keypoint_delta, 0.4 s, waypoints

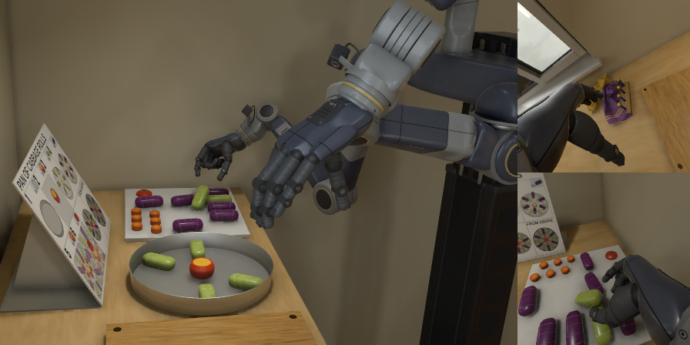R -105 578 1660, -23 77 -60, -93 0 36, 32, tips 15 14 124, 15 80 126, 7 44 74, -10 40 66, -21 39 59. L 69 288 725, 0 100 0, 91 0 42, 96, tips 15 12 123, 21 -106 124, 4 -106 125, -13 -107 122, -28 -104 102. Base. Camera 675, 2 32 95, 100 -5 0

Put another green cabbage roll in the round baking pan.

R496503502501500500508500494t500503500i500498500r500500500l500500500 L500500500 B500500500
